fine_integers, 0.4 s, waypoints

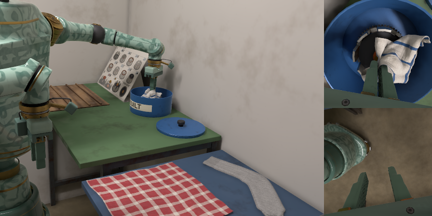R 301 -240 137, 0 0 -100, 71 -71 0, 36. L 409 623 107, 0 0 -100, -25 -97 0, 4. Base. Camera 711 -893 537, -15 93 -32, 98 18 7
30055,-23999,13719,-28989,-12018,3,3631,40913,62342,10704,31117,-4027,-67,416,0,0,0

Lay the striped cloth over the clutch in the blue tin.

30062,-24027,13705,-28990,-12018,7,3631,41472,64434,8646,31178,-4006,-31,0,2,0,-2
